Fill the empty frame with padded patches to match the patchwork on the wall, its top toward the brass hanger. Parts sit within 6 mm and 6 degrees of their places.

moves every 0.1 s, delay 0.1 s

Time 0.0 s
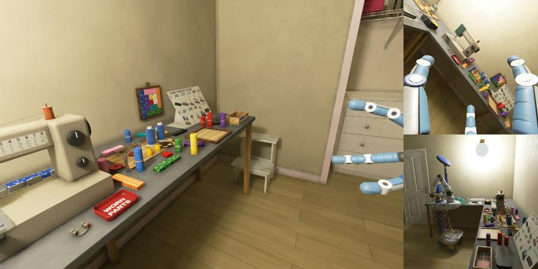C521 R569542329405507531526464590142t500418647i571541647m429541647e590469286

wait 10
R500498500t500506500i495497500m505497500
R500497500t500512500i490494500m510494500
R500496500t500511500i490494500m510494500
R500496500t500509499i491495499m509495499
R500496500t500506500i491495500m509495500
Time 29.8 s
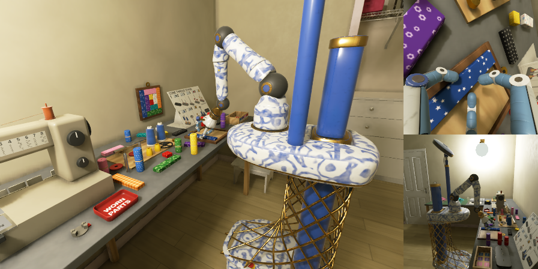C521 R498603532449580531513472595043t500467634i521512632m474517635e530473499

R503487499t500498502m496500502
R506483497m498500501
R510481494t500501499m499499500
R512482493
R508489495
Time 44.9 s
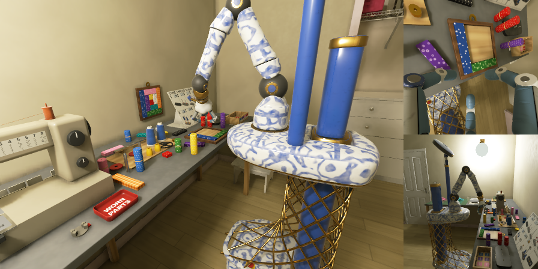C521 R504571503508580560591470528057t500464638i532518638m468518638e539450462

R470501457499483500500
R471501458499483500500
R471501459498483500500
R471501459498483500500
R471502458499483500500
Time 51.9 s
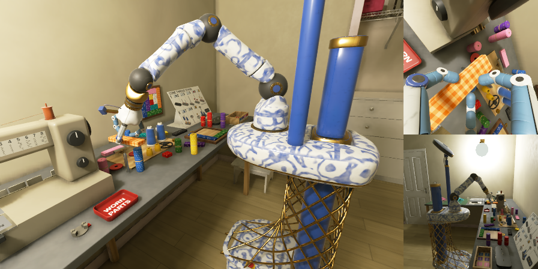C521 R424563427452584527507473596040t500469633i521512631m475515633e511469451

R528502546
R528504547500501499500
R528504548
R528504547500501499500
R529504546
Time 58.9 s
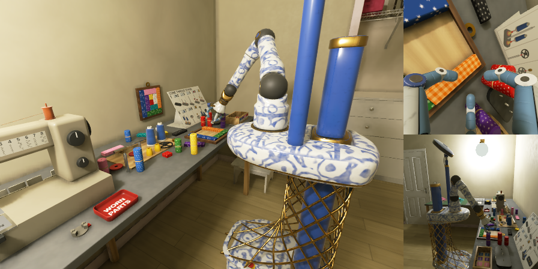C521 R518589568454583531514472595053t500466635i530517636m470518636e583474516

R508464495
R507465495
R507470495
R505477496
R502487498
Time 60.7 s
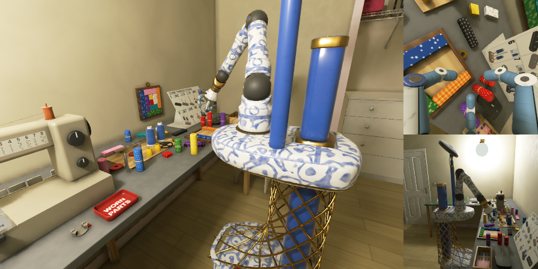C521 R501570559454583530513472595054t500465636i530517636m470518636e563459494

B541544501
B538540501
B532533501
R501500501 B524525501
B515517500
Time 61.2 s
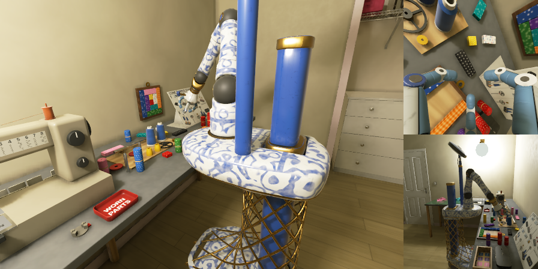C521 R471570551454584530513472595054t500465636i530517636m470518636e533459486

hold
hold
hold
hold
hold
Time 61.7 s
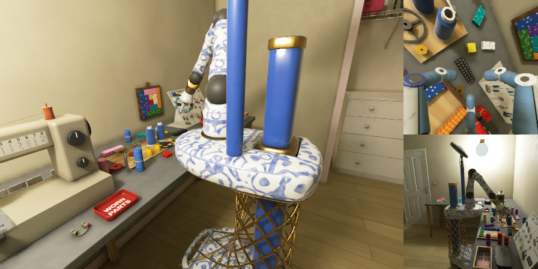C521 R466570549454583530513472595054t500465636i530517636m470518636e528459484

hold
hold
R493492496500496500500t500498502i503502502m498501502
R484486491500491500500
R471490484500483499500i502501502m498501502
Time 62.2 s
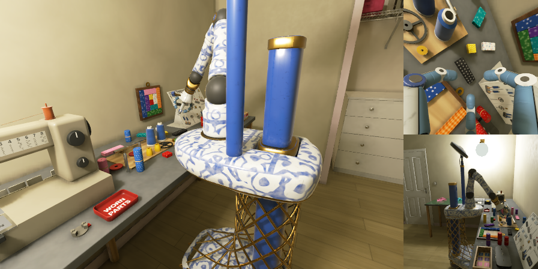C521 R464568549453583529511472596055t500465637i530517637m469518637e528458484

R460498478499477498500
R454503476499474498500
R453505475499474499500
R454505475500473499500
R454505475500473499500
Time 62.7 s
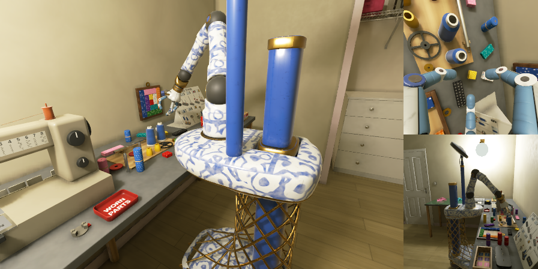C521 R444567537448585508471474592059t500463638i532519639m467519639e520461488

R453505475500474499500
R454505475500475499500
R457505476500476499500
R460504478500477499500
R462504479501478499500
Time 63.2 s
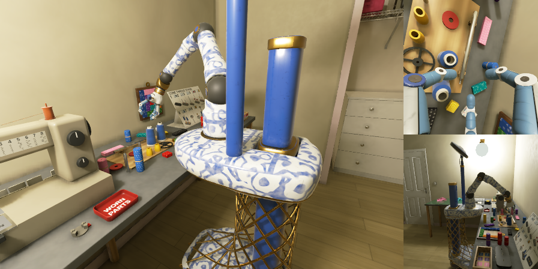C521 R419570523453587484431475568059t500463638i532519639m467519639e505470496

R462504479501479499500
R459504478501478499500
R456505476501476499500
R454505475501475499500
R454507475501475500500
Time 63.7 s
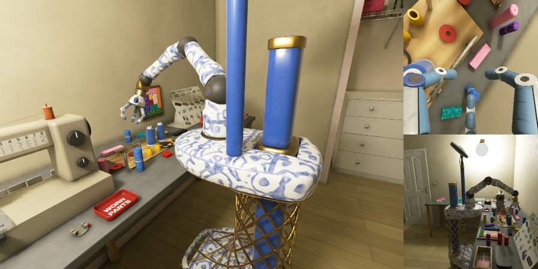C521 R397573511466588467408477533059t500463638i532519639m467519639e485483499

R456516476501476500500
R462527480502480500500
R475539487502487500500
R487544493501493501500
R495539498
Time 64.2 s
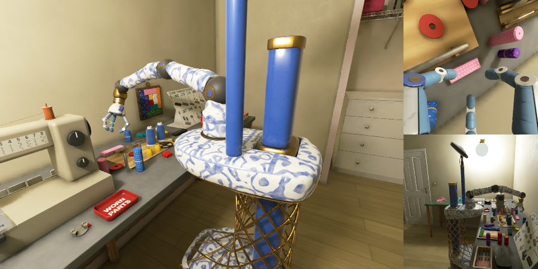C521 R378585499482589458403478495059t500463638i532519639m467519639e460507493

R499530501
R500516501
hold
hold
hold
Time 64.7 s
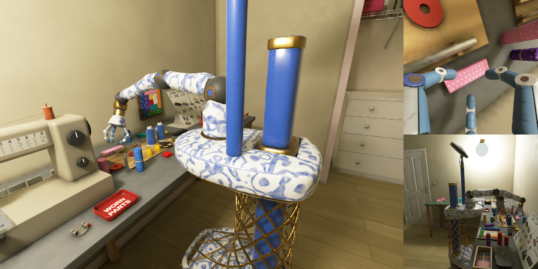C521 R376598499482589458403477492059t500463638i532519639m467519639e458517492

R497505494501499499500
R493511487502498499500
R492515485502498499500
R494516487502499499500
R496516492
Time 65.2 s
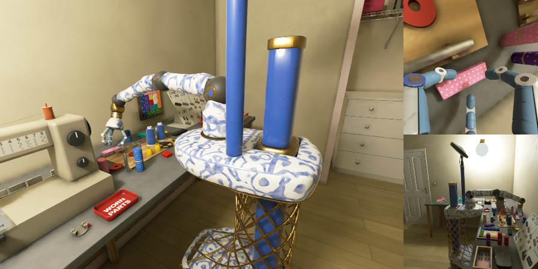C521 R374602495484590460403479490059t500463638i532519639m467519639e455519489

R498513495501499500500
R500507498
R500502500
hold
hold
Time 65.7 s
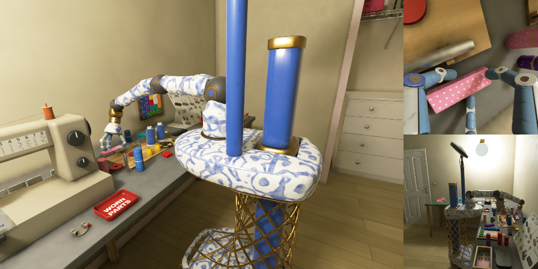C521 R373607492485591461403479488059t500463638i532519639m467519639e453522488

Rt500502498i497499497m503498497
Rt500506494i495497494m505497494
hold
Ri496498497m504498497
Rt500500499m503498499
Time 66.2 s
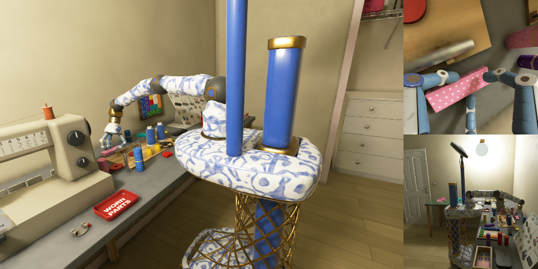C521 R373607492485591461403479488048t500469633i527516633m472516633e453522488

Ri498499500
Rt500501500
Rt500500501i499499499
R500498500t500502500i495497497m506497497
R500488500t500502500
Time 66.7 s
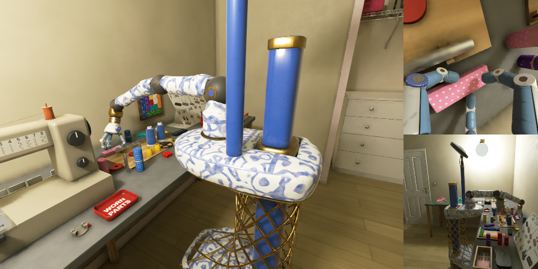C521 R373607492485591461403479489045t500468633i525515632m474515633e453522488

R501476500t500503499i495497499m506497498
R502465502500502500500t500505498i496498499m504495498
R504460506500505500500t500506497i496498499m504494498
R509460516499512500500t500506496i496498498m505493497
R515465527499519500500t500507496i497498499m506492497e528465517
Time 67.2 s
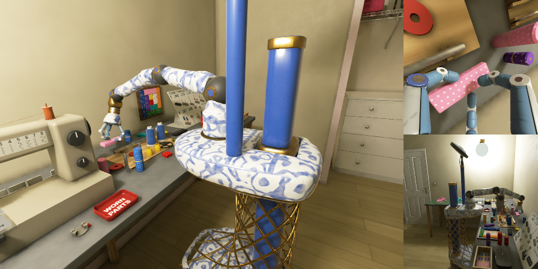C521 R374591494483591462402479494038t500468633i518511630m477516632e456511489

R519478535500525500500t500506497i499499500m504493497
R521490539500528500500t500504498i502501501m503493498
R522496540499529500500t500503499i504502502m501494498
R522497540500529499500t500502499m501495499
R521497538500528499500t500502499i503502502m501496499
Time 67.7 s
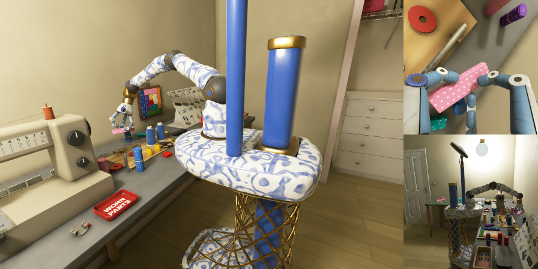C521 R384583514467591474411479541039t500468633i519511630m476515633e471495497

R519497536500526500500i502501501
R518497535500525500500
R518497533501524500500
R518497533501524500500
R518497534500525500500
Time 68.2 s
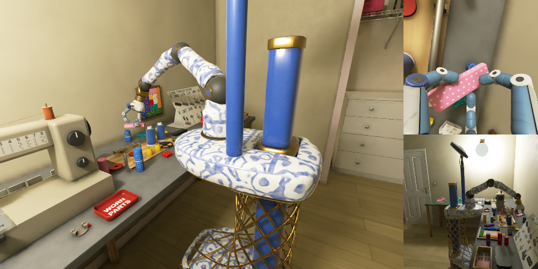C521 R394582533458591492440479577041t500468633i521512632m476515633e479487498

R519497536500527500500m502496498
R520497537500528499500
R523496535500529499500
R527496532501529500500
R534496524501529500500
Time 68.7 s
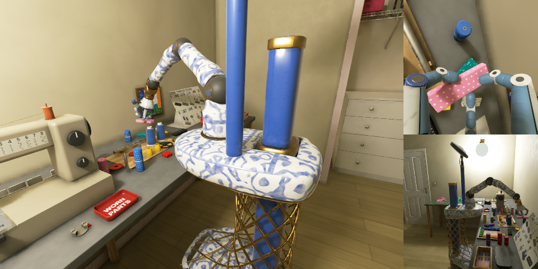C521 R406580553460591513486480597041t500468633i521512632m475514633e481482496

R541496517501529499500m503496498
R545497509500528499500i499500500
R547497503500527499500
R547497501500526499500
R547497501500525499500
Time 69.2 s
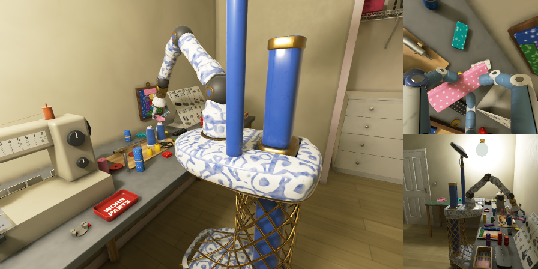C521 R429578560472591531536480591041t500468633i520512631m475514633e482472488

R549498501500526499500
R551497501500528499500i501500500m502497498
R553497501500529499500
R553497502500529499500
R553497502500529499500
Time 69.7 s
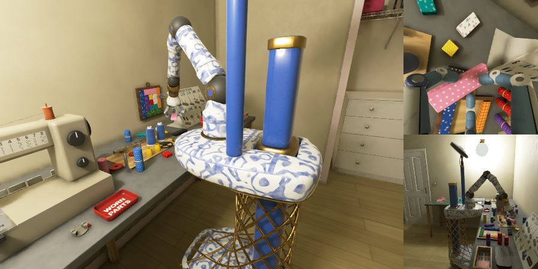C521 R457577561491591541576480562041t500468633i521512632m475514633e481465479

R554497502500529498500t500503498i499500499m504496498
R554498502500529498500t500504498i498499499
R553500502499529499500
R550508502499527499500m504495498
R545519502500524499500
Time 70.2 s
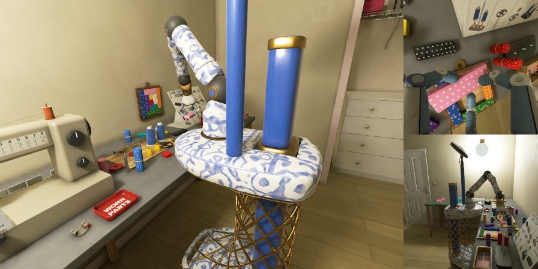C521 R487576562513591540597480514040t500468632i520511631m476515633e477465475

R530534502500517499500
R516544501500509499500t500503499i501500500m503495498
R507541500500504499500i502501501m502496499
R502530499t500502500
R500516499
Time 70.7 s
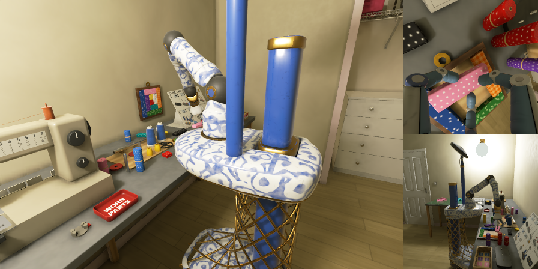C521 R499595562523591535597479492040t500468633i520512631m475515633e473477485

R499505500t500502499
Rm503497498
hold
R500500500500499500500
R499501499498496502500
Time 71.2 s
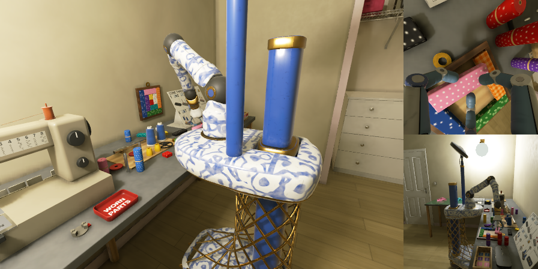C521 R498597562522591536597479493041t500468633i521512632m476514633e472479487

R498502497496493504500
R498502497496491505500
R497503497496491505500
R498505499497494503500
R499507500
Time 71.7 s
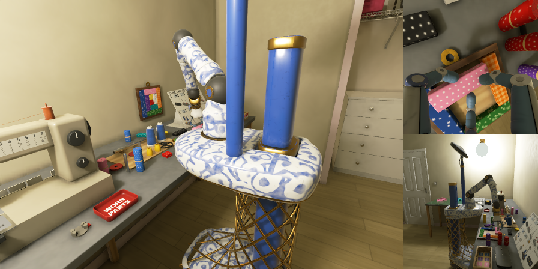C521 R497599561512594532599485506041t500468633i521512632m476514633e482475491

R500507500
R501504500
R502501503
R503501506
R503503504502500500500
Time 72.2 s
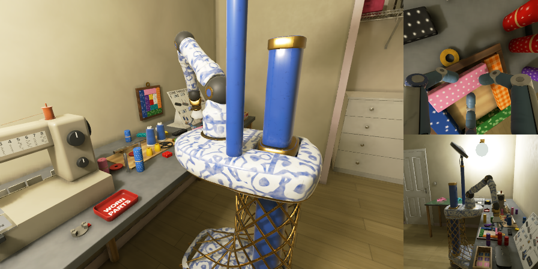C521 R497601562511594532599486508041t500468633i521512632m476514633e484477494

R501505501504500498500
R500507500505500497500t500503499i499500500m503497498
R499507500504500497500
R500505500503500498500
R500503500502500499500
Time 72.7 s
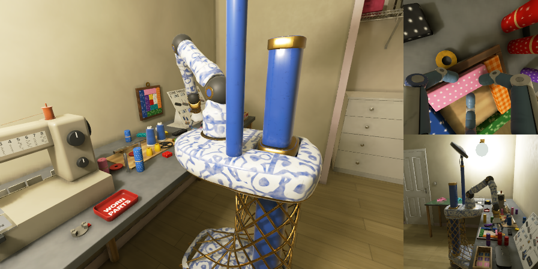C521 R498604562515592538598482507041t500468633i521512631m475514633e481479494

R497502501
R495501503
hold
hold
Rt500503499
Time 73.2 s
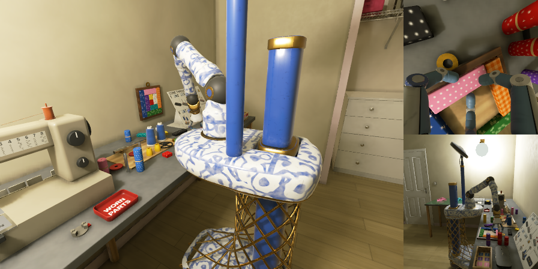C521 R496605563515591539598481506040t500468633i520512631m475514633e479481494

hold
Rt500502499m503497499
Rt500501500m501499500
R499499500t500499501m499500500
R499498500i501501500m499501500
R500498500t500497503i502501500m498501500
R500497500t500496504i503502500m498501500
R500496500t500497504i507504502m496502503
R500494500t500499500i508504504
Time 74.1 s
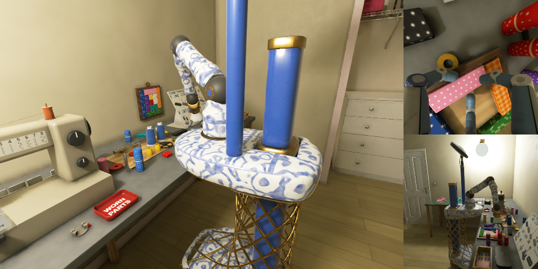C521 R496604563515591539598481506045t500466636i522513631m473516633e479480493

R501493500t500502498
R500488498i504502503
R498483495t500501499
R496477489
R494474485
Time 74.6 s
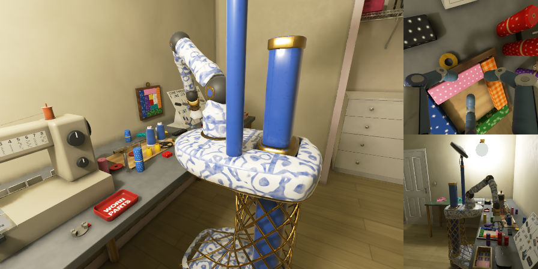C521 R496599562515591539598481506053t500466635i530517636m470517636e479476490

R494475485t500499501
R495480488
R498489493
hold
R500500500
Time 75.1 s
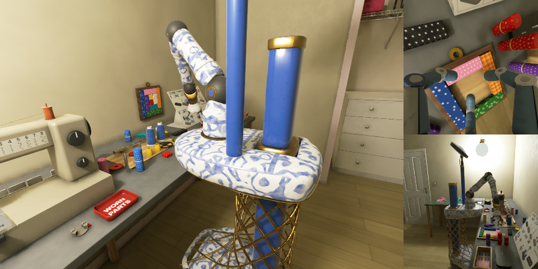C521 R493588556515591539598481506053t500465636i530517636m470517636e477468480

hold
hold
B494496500
B485490499
B475483499
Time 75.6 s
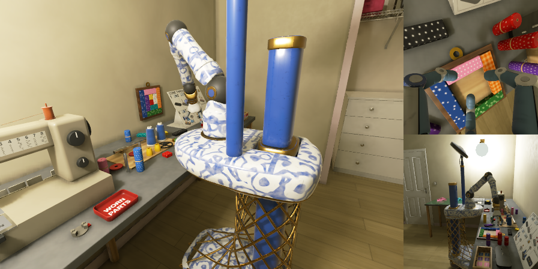C521 R494588556515591539598481506053t500465636i530517636m470517636e478468480

B468479499
B465477499
B467478498
B472482498
B480487499
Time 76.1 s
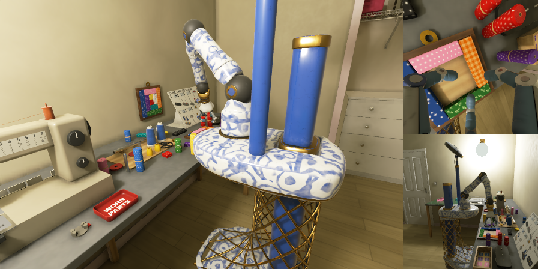C521 R514588557515591539598481506053t500465636i530517636m470517636e497468481

hold
hold
hold
hold
hold
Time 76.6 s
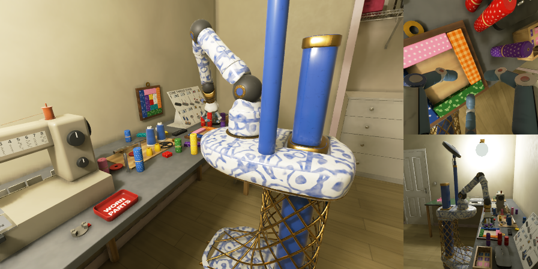C521 R520588557515591539598481506053t500465636i530517636m470517636e503468481

hold
hold
R497501493500493500500t500499501i502501502m498501502
R494501486499486500500
R491501480498480500500
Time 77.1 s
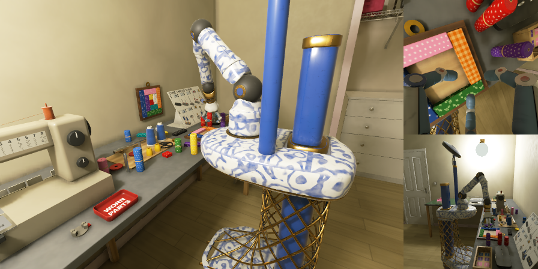C521 R520588556514591539598481509054t500465636i530518637m470517636e505467481

R488502476498475500500
R487503474498472500500
R487502473498472500500
R486502473498472500500
R485502473498472500500
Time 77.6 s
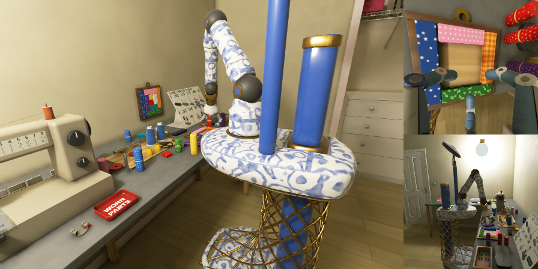C521 R513589543497592539583481552057t500465637i532519638m468518638e520459481

R486503473498472500500
R486503474498472500500
R486503474498472500500
R486503474498472499500
R486503473498472499500
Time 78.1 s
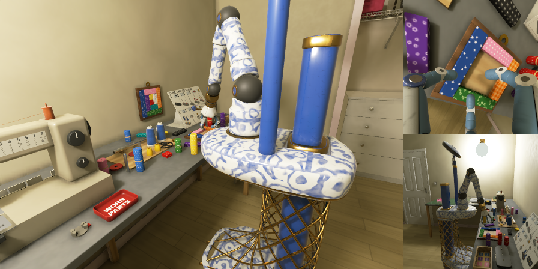C521 R505591529480593531546482587057t500465637i532519638m468518638e534457483

R486503473498471499500
R486503473498471499500
R486504474498472499500
R486506474498473498500
R487508476499474498500
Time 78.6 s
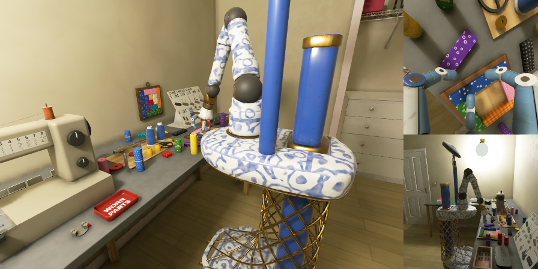C521 R497592514471594515496483598057t500465637i532519638m468518638e541458485

R490512482499481499500
R494515489499489500500
R497511495500495500500
hold
R500500500500500500500
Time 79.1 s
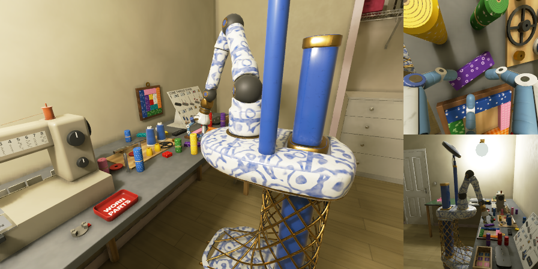C521 R492598505469595505466484593057t500465637i532519638m468518638e538462491

hold
R499501500
R492504500
R484509501
R482513502
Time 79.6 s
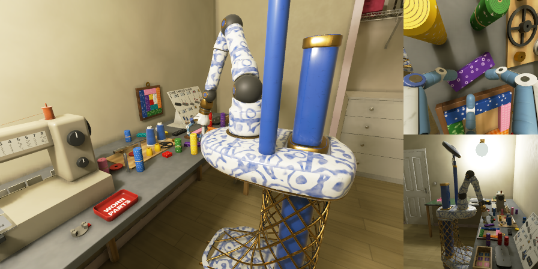C521 R491599505469595505466484593057t500465637i532519638m468518638e537463491

R484516502
R489515501
R494512501500500500500
R499507500
hold
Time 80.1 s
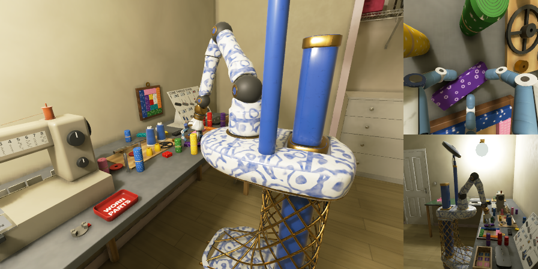C521 R483606506470595505466485593057t500465637i532519638m468518638e527469495

R500500500
hold
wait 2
Rt500505496i495497495m505498495
hold
Rt500504496m504498495
